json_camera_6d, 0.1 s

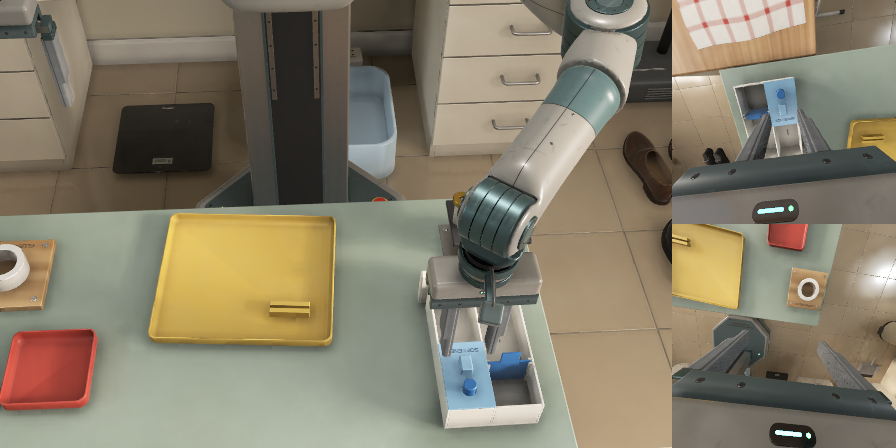R -450 -179 1203, 0 64 77, -100 4 -3, 128. L 176 158 1131, 0 64 77, -100 5 -4, 48. Camera 1082, 0 -64 -77
{"right": {"position": [-0.450, -0.179, 1.203], "rotation": [0.045, 0.770, -0.636, -0.999, 0.036, -0.027], "gripper": 0.128}, "left": {"position": [0.176, 0.158, 1.131], "rotation": [0.062, 0.767, -0.638, -0.998, 0.047, -0.040], "gripper": 0.048}}

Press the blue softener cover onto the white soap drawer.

{"right": {"position": [-0.450, -0.179, 1.203], "rotation": [0.044, 0.770, -0.636, -0.999, 0.036, -0.026], "gripper": 0.128}, "left": {"position": [0.168, 0.110, 1.111], "rotation": [0.062, 0.769, -0.636, -0.998, 0.047, -0.040], "gripper": 0.060}}
